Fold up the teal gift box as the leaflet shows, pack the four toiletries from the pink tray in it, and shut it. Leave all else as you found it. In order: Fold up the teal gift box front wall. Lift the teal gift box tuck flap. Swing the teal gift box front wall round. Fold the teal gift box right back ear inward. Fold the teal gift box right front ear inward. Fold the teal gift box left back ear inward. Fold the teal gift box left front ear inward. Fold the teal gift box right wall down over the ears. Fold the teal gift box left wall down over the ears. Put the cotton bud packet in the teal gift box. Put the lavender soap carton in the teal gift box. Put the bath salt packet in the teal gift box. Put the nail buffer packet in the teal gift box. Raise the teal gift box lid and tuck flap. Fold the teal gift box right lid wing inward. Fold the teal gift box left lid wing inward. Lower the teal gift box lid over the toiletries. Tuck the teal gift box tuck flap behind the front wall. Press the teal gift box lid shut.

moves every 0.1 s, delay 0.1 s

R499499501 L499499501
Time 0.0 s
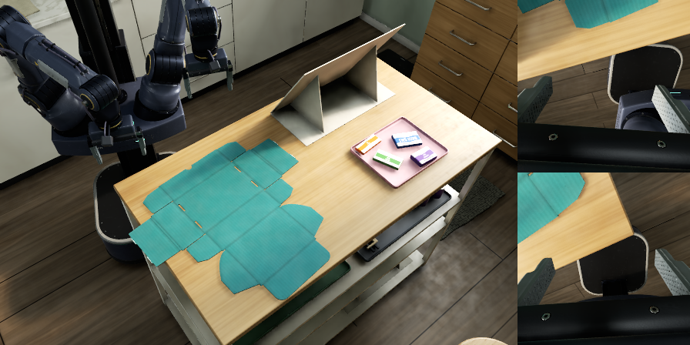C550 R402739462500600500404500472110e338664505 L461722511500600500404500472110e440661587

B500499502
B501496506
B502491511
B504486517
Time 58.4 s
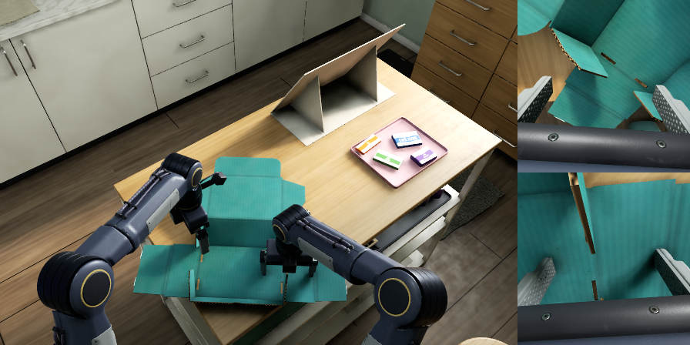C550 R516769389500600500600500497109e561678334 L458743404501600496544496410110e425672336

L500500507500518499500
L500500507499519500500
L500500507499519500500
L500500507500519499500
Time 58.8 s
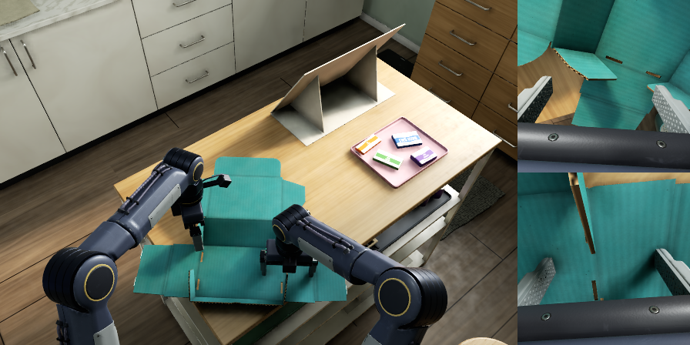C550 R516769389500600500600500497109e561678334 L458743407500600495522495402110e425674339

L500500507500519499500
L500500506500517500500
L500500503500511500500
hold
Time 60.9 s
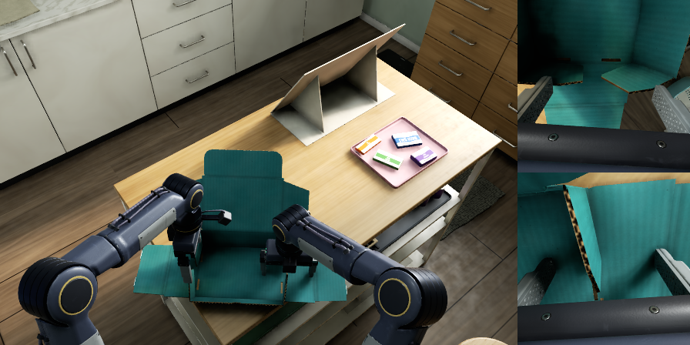C550 R516769389500600500600500497109e561678334 L457749387500599487494487401109e419670332

L500511512507501500460
R501502499 L500514512509502499460
R501483499 L499513506506501499471
R501461499500500498497 L499510501503500500500
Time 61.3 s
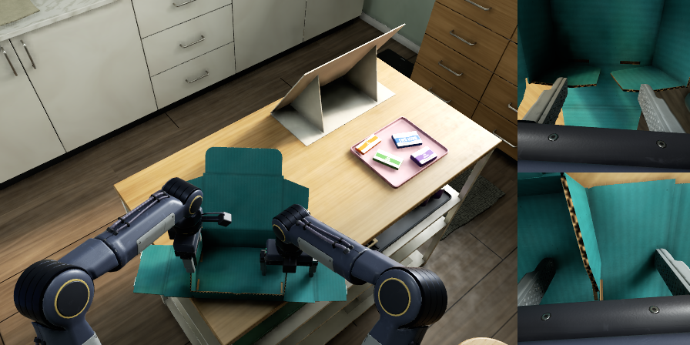C550 R517769389501600500600499497110e561678334 L458751392500600499492499400069e418669330

R504450499501500500500
R511455499500500503479
R522469498500500509500
R532482498500500515474
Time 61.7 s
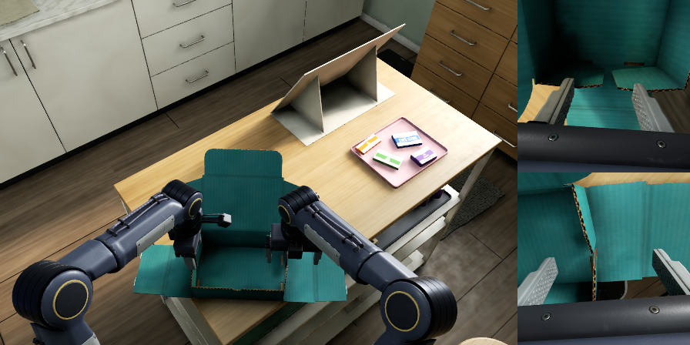C550 R521749389495600500600505497090e564673324 L458751393500600500492500400063e418668329

R539497497501500517500
R541507496501500516495e528505480
R543516495500500514500e527509485
R544523494500500512496e525511489
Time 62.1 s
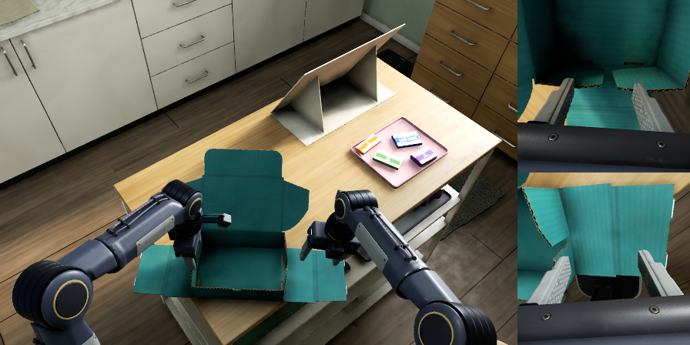C550 R539751388472596501596528497073e576674315 L458751393500600500492500400063e418668329

R543526494501500512500
R544526494501500512496
R545525495500500511500
R543525494500500511500
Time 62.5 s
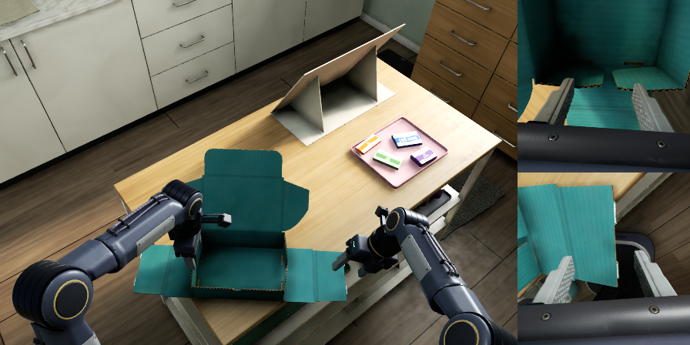C550 R558762386455589501589545497065e586681312 L458751393500600500492500400063e418668329

R526516496
R509505498
R499499500500500500500
hold
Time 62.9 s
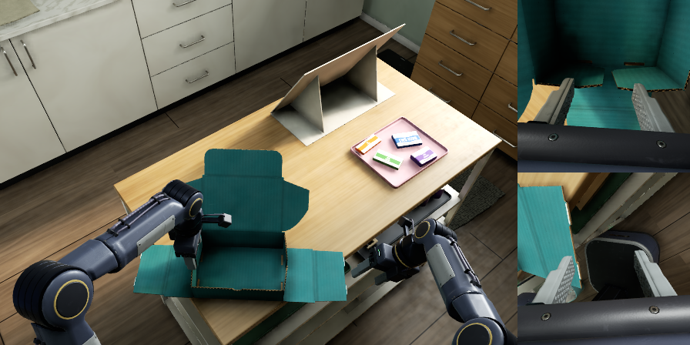C550 R565766385450586502586550497065e590685312 L458751393500600500492500400063e418668329

R498503499
R496520499
R494537500
R490537500
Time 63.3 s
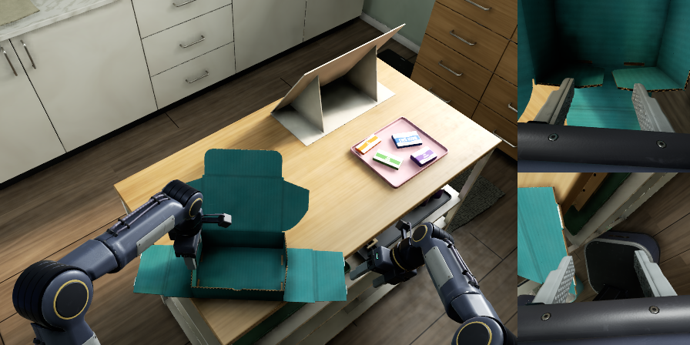C550 R564775385450586501586550497065e592688315 L458751393500600500492500400063e418668329

R485526500
R483507500
R485489500
R487474500
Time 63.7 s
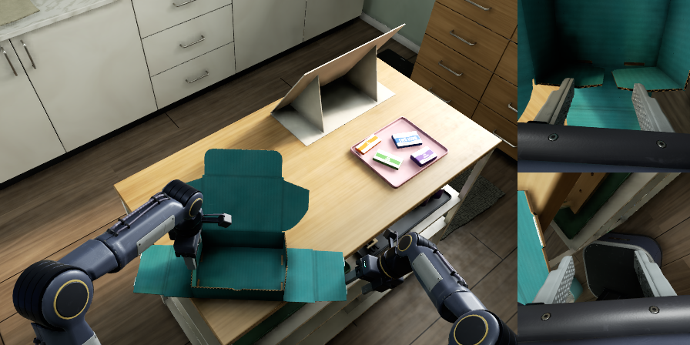C550 R559781385450587501586550497064e592690317 L458751393500600500492500400063e418668329

R486463501e491485491
R484457502e489483490
R480453503e486482491
R473453503e484482493
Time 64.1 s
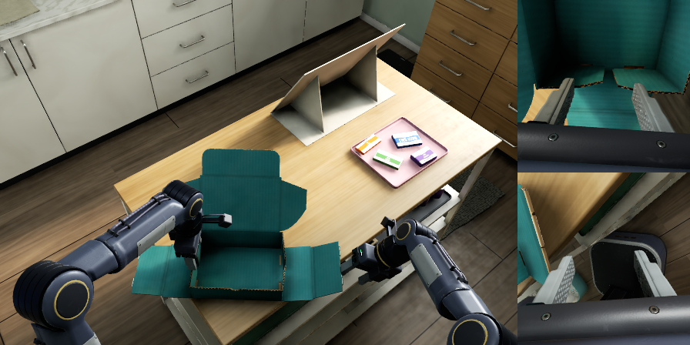C550 R553763386450586502586550497065e587682313 L458751393500600500492500400063e418668329

R467456503e485484496
R461463504e485487499
R457470504500501500500e486491503
R454478504
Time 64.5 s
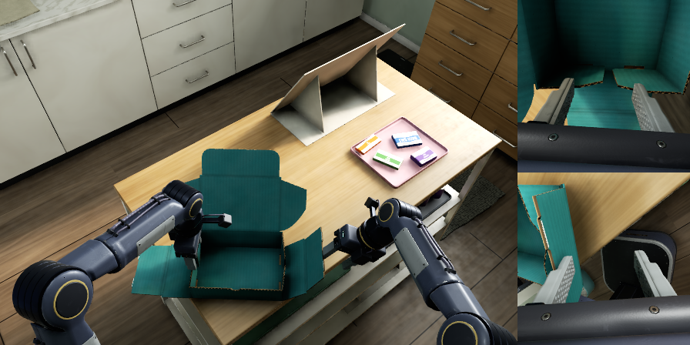C550 R538747388450587502586550497065e580676312 L458751393500600500492501400063e418668329

R455486503
R460494503
R464501502
R467508501
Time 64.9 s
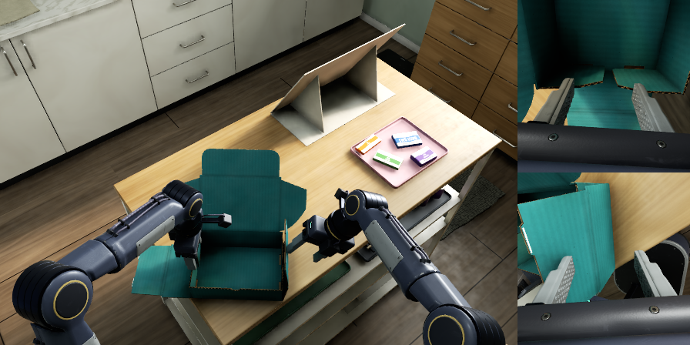C550 R520744389450587502586550496065e576675317 L458751393500600500492501400063e418668329

R470513500
R475517501502500498500
R479518502505500495497
R486516504508500491500
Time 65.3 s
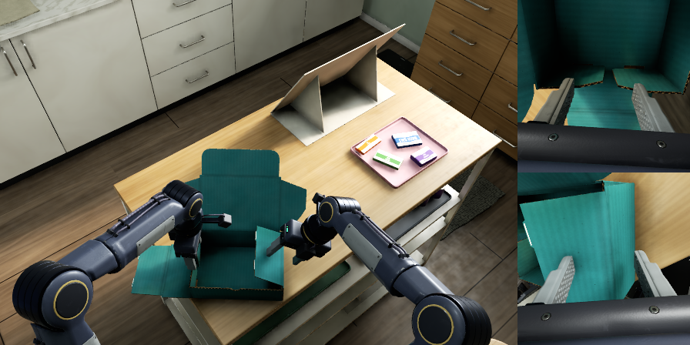C550 R510750390453588505588547498065e573676321 L458751393500600500492501400063e418668329

R493515505511501488492
R498513505513501487500
R501511506513502486493
R503510506513503486500
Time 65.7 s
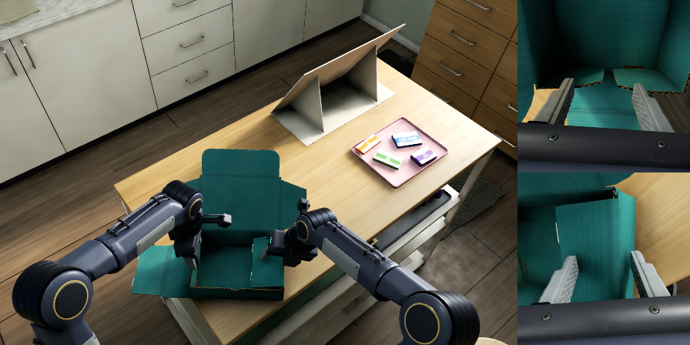C550 R508756392470593521595530503051e566672320 L458751393500600501492501400063e418668329

R504511505513504486493
R504512505513505486500
R504512505514505487491
R505513504514505488500
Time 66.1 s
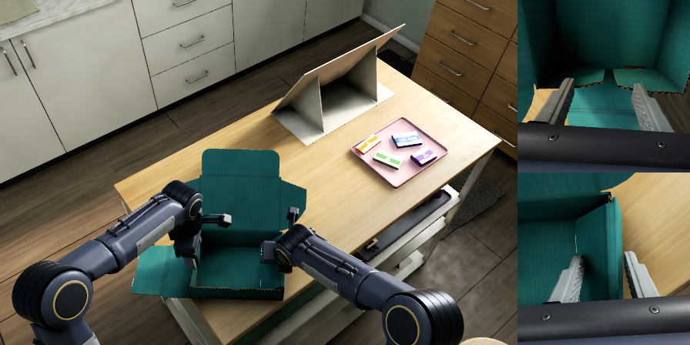C550 R510761395490591541599511501035e558667319 L458751393500600501492501400063e418668329

R505514504513505488494e477496506
R504509502508504492500
R504503501503502497486
R505500500
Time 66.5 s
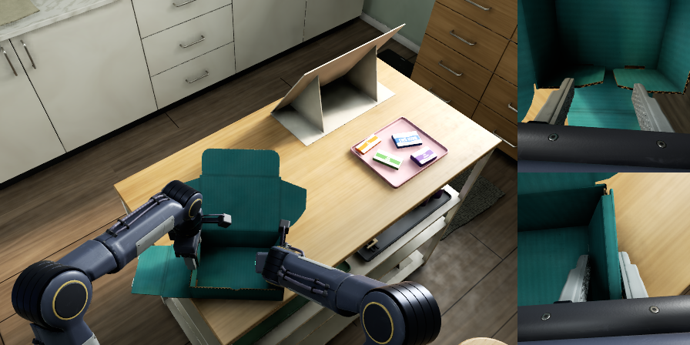C550 R511765396501586552600500497023e551666320 L458751393500600501492501400063e418668329

R506501500500500500490
R507501499499501499491
R507502499499501498492
R505502499499501498494
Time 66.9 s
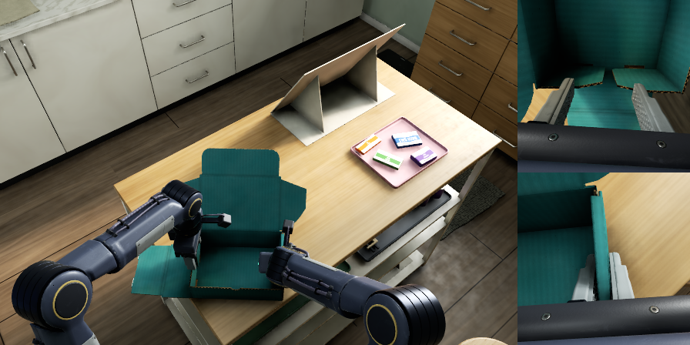C550 R513764396501586552600501497009e553666319 L458751393500600501492501400063e418668329

R504502500500500499495
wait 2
R504506500500501500508
R504511499
R504515499
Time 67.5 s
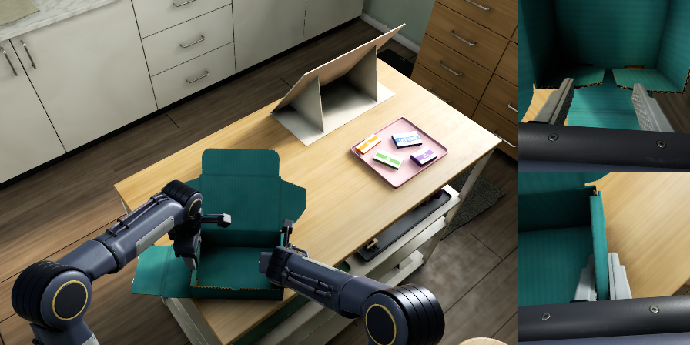C550 R513764396501585552600500497009e552666319 L458751393501600501492501400063e418668329

R504519499
R504517500499501500508
hold
R504513502503501499500
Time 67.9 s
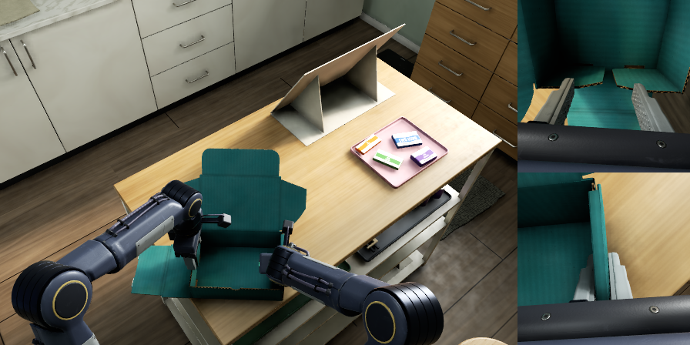C550 R513766395501587549600501497010e553667321 L458751393501600501492501400063e418668329

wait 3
R504505502504501499490
R504499502 L498505498
R504498502 L492493493499499500500
R504498502 L484481488498497500500
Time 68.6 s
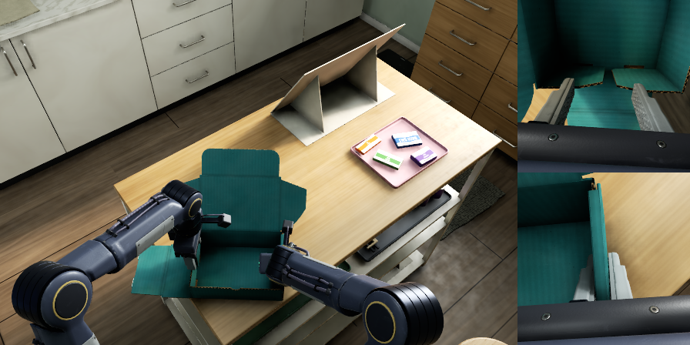C550 R513766395501587549600500497010e552667320 L457751392500600500492500400063e417668328

L481479489498491498500
L479486493497486497500
L478493497495483496500
L478496499495482496500
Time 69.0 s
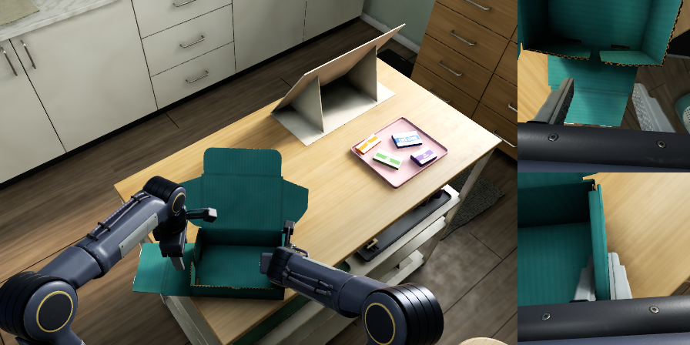C550 R513766396502586551600500496009e552666320 L449744389504600496507496400064e413666322

L478497498495483496500
L478498498495483496500
L477498499495483496500
L477498499495482496500
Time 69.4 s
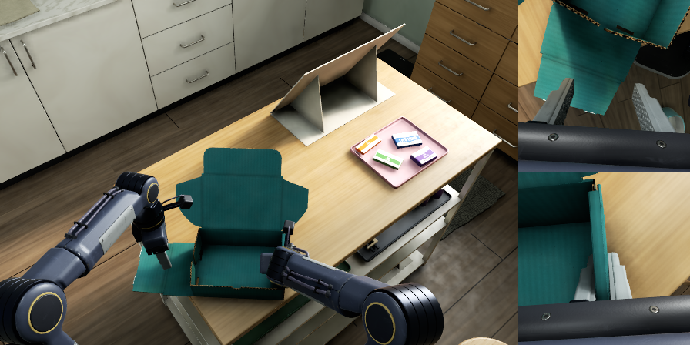C550 R513766396502586551600500496009e552666320 L439743388512599490532487406064e409666321

L479498499496483496500
L479500499496483496500
L480504500495482495500
L483508501495483496500
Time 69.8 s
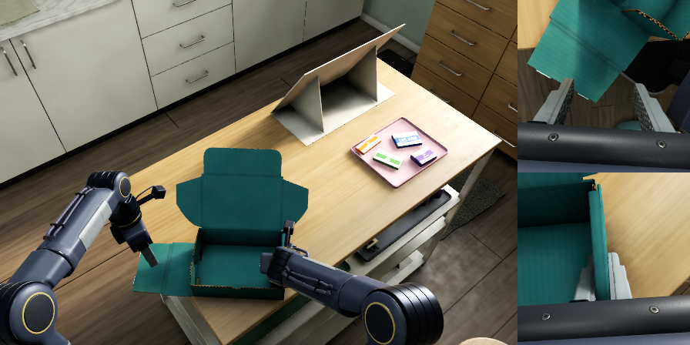C550 R513766396502586551600500496009e552666320 L430743388521597488554478419064e406667320

L485513501495483496500
L485515502495483496500
L485517502495483496500
L485516503496482496500
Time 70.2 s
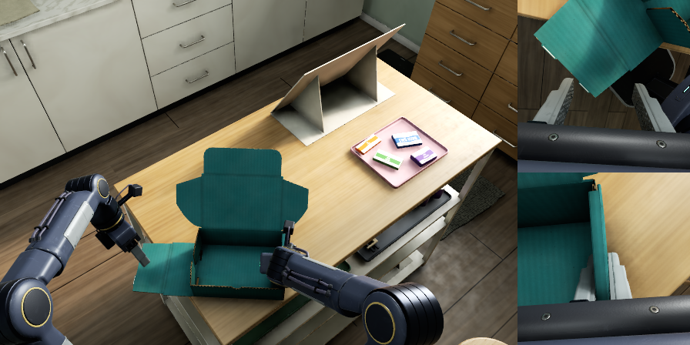C550 R513766396502586551600500496009e552666320 L423748389531594487571469437064e404669322

L486516503496483496500
L486516503496483496500
L486516503495483496500
L485516503495482496500e496507509
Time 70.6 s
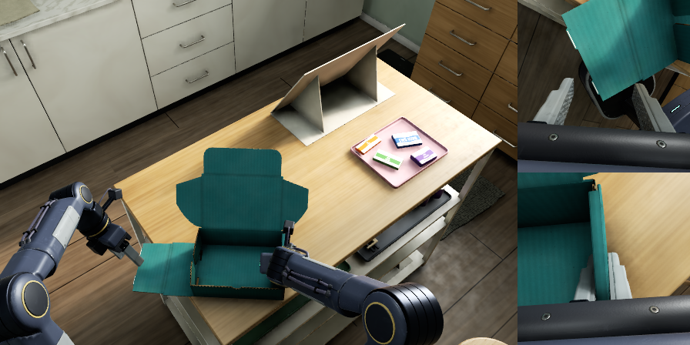C550 R513766396502586551600500496009e552666320 L416756391539591490582460460064e401672325

L485516503496483496500
L485516503496483496500
L485516503495483496500
L487515504496484496500
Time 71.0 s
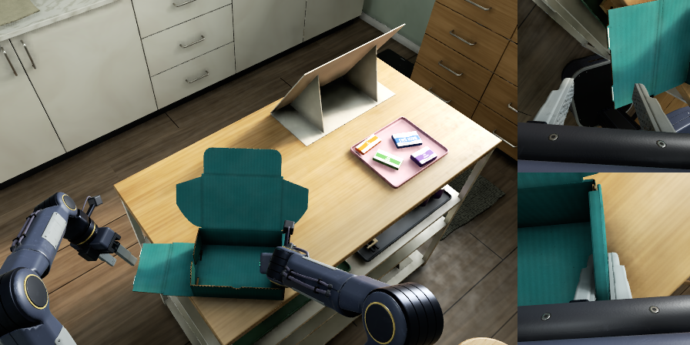C550 R513766396502586551600500496009e552666320 L410763393547588495587453485064e398675328

L492510501497490498500
L497503499499496499500
hold
hold
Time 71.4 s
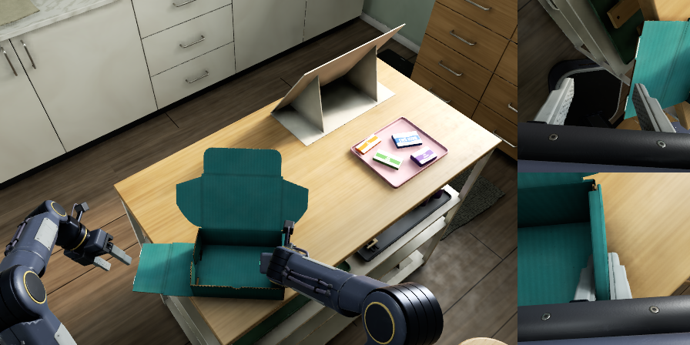C550 R513766396502586551600500496009e552666320 L407767393550586498586450497064e397676330

hold
hold
L502499499
hold
L502498499
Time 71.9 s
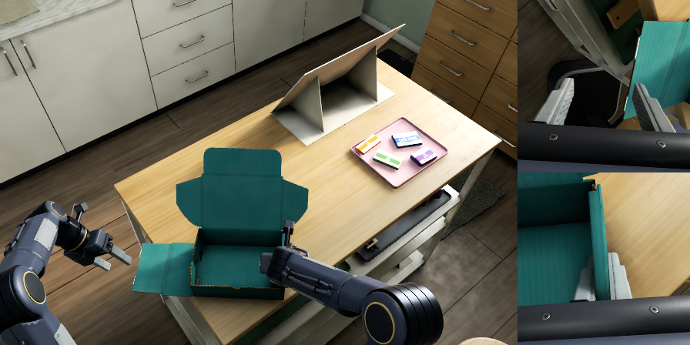C550 R513766396502586551600500496009e552666320 L407766393550586498586450497064e397676329

hold
hold
hold
L501521501
L503540502
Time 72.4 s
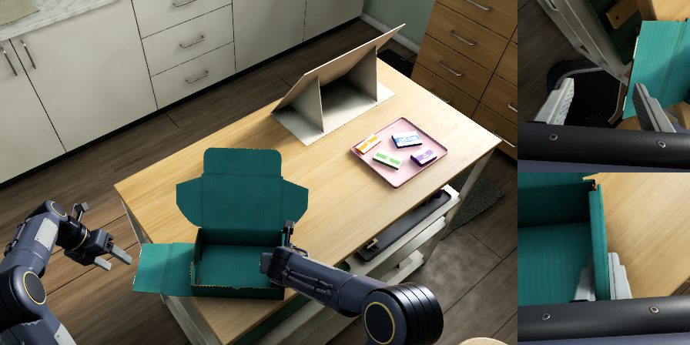C550 R513766396502586551600500496009e552666320 L407767393550586498586450497064e397677331

L509541501500501500500
L513525500
L516507498
L515489499
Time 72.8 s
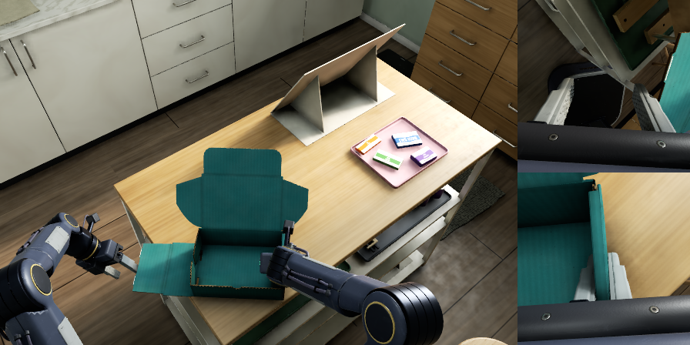C550 R513766396502586550600500496009e552666320 L411782394550586497586450496064e396681336

L512474499
L512464498500500500503
L516458498500500500503
L520454498
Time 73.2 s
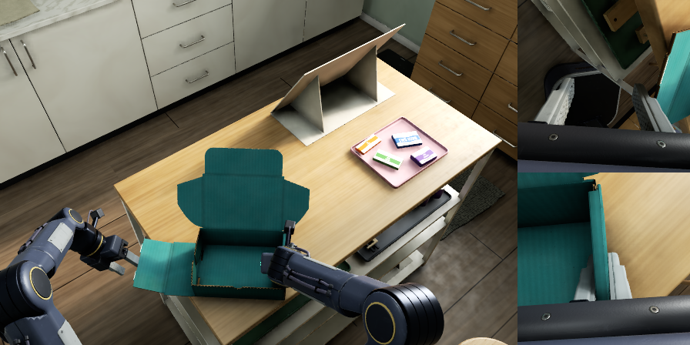C550 R514766396502586550600500496009e553666319 L415772394550586498586450497063e399677332

L527453498
L533456498
L538464498
L542470497
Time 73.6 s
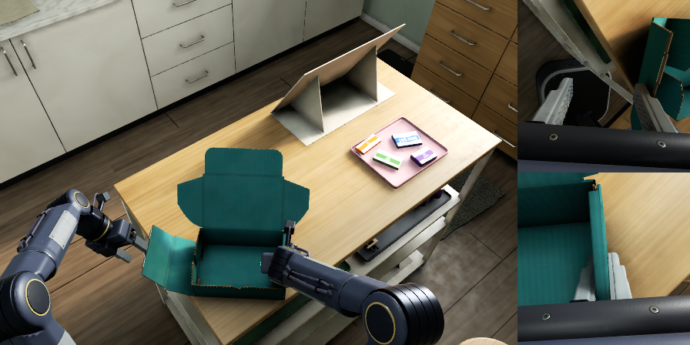C550 R514766396502586550600500496009e553666320 L425753394550586498586450497066e403670324

L546478497
L544486497
L541494497
L536500497
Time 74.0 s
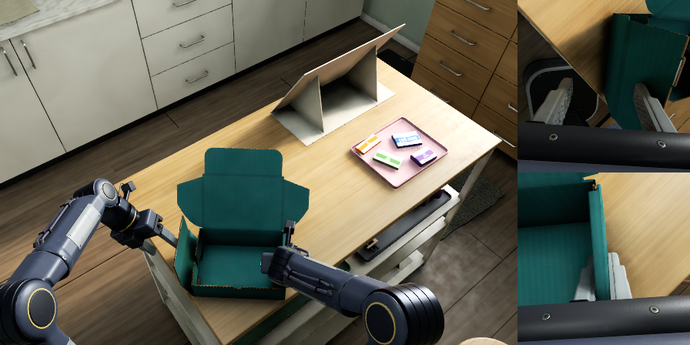C550 R514766396502586550600500496009e553666320 L446744393550587498587450497066e409666321

L533508498
L530513498501500500500
L525516499502500502500
L521518500505500504497
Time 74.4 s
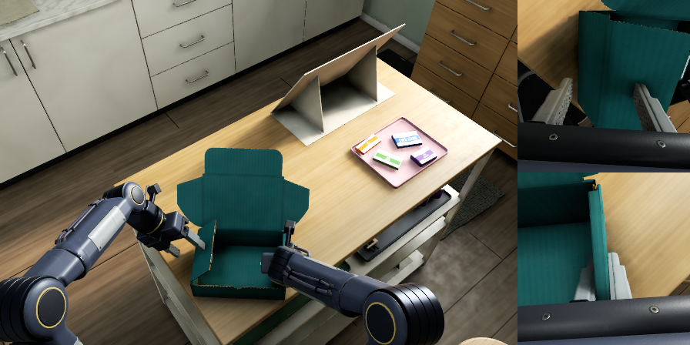C550 R514766396502586550600500496009e553666320 L459748392550587499587450497066e412666323

L513517502509500508500
L507515504512499511491
L502512506514498513500
L499511506514498513493
